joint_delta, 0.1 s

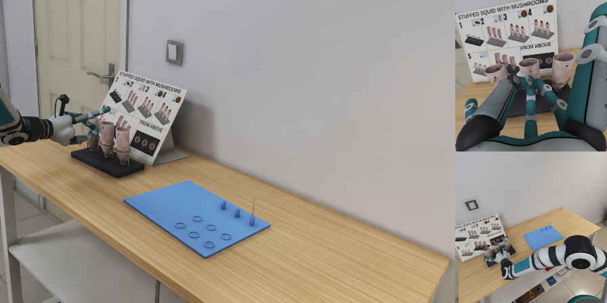R joints -26 52 81 -115 54 -70, 853 188 961, 92 -36 -15, -29 -38 -88, 2, tips 0 -4 145, 112 -36 130, 7 9 147, -7 9 147, -113 -36 129. Torso joints 595. Base. Camera -207 -564 1372, 91 25 -34, 30 -95 11

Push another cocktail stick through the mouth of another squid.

R507517466511489481499t500502499i502499499m499498499r502499499l500500500 B500500500
